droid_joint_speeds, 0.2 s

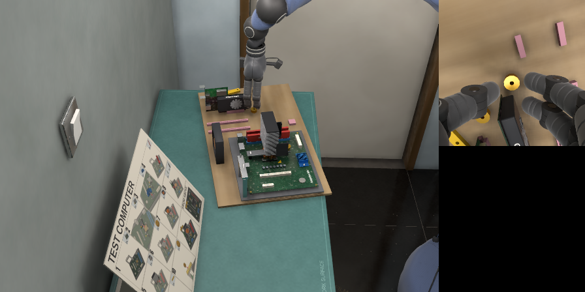R joints 126 26 -130 88 -68 33 64, 868 -217 863, 1 2 -100, 14 99 2, 25, tips 0 -25 177, 15 23 178, -15 23 178. Torso joints 425. Base. Camera 830 1218 1939, 8 -74 -67, -100 -9 -3

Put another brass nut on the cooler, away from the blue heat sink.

[-0.06, 0.01, 0.01, 0.00, 0.03, -0.06, 0.02, 0.84, 0.000, 0.000, 0.000, 0.000, 0.000, 0.000, 0.000, 0.000, 0.000, -0.001, 0.000, 0.000, 0.00]
